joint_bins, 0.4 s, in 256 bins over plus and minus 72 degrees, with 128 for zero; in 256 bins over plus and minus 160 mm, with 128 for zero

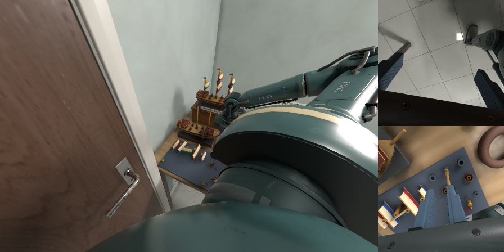R joints 49 112 -80 121 -92 59 -77, 233 -494 163, 0 0 -100, -100 3 0, 18. L joints 81 132 -135 136 51 -53 15, 76 426 76, -1 1 -100, -1 -100 -1, 110. Torso joints 487. Base. Head -49 41. Camera 84 -64 622, 49 -57 -66, -75 -66 0

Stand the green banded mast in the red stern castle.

125 126 121 129 121 119 131 41 128 128 128 128 128 128 128 255 128 128 128 128 128 128
